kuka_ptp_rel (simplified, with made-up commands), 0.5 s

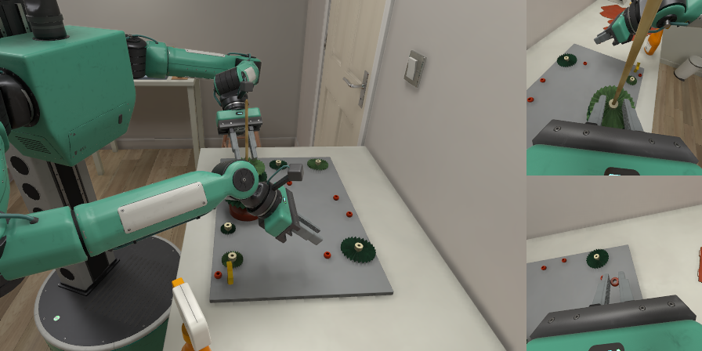R joints 80 40 -83 93 -129 49 42, 779 -157 126, 71 28 -64, 37 -93 0, 16. L joints 76 40 -75 121 -118 55 29, 568 8 177, 44 -63 -64, -82 -58 0, 31. Torso joints 543. Base. Camera 828 -668 591, -25 80 -55, 95 32 2

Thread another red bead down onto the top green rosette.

R: PTP_REL {A1 5.93, A2 1.26, A3 3.31, A4 9.39, A5 9.56, A6 5.61, A7 -5.54}
R: GRIP(15.0)
L: PTP_REL {A1 1.42, A2 6.28, A3 1.16, A4 -4.14, A5 9.01, A6 -3.02, A7 -9.89}
L: GRIP(28.1)
